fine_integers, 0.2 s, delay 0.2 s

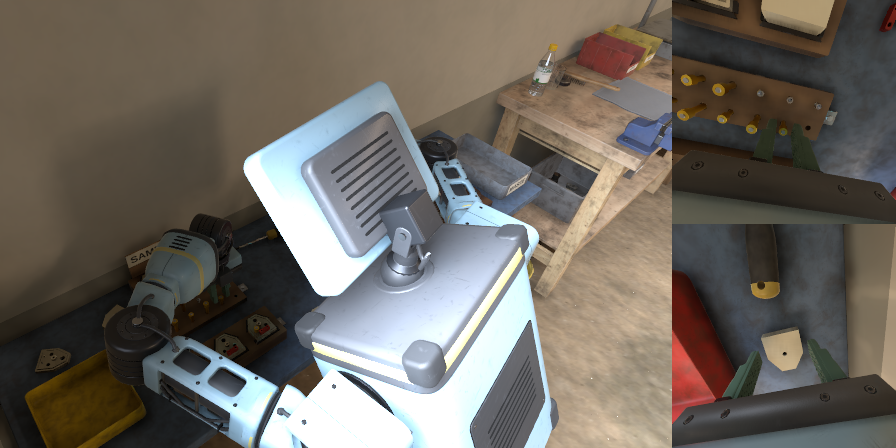R 571 -360 42, 0 0 -100, 98 -19 0, 64. L 537 53 49, 0 0 -100, -19 -98 0, 21. Base. Camera -72 498 973, 40 -61 -68, -79 -61 7
57052,-36028,4175,-24237,-19972,6,6439,53682,5297,4906,-31256,2979,40,2129,0,0,0

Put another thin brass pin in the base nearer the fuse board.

57051,-36034,4172,-24237,-19970,6,6439,53678,5292,4936,-31257,2984,32,30,-1,0,0
